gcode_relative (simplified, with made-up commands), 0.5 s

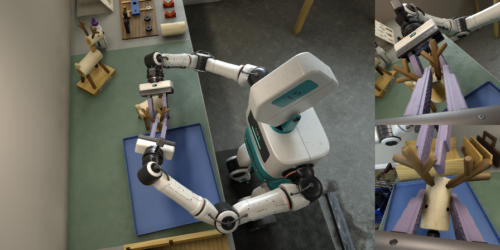R 503 -143 234, 12 91 -40, 96 -21 -19, 43. L 498 -123 291, -27 -88 -39, -91 37 -20, 19. Base. Camera 510 427 1324, -9 -44 -89, -97 23 -1

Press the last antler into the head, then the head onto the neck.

T1 G91 G1 X-10.1 Y-90.2 Z28.6 A1.2 B-2.6 C-14.3 S33.4
T2 G91 G1 X19.6 Y-5.1 Z-21.5 A0.7 B8.6 C10.4 S19.5
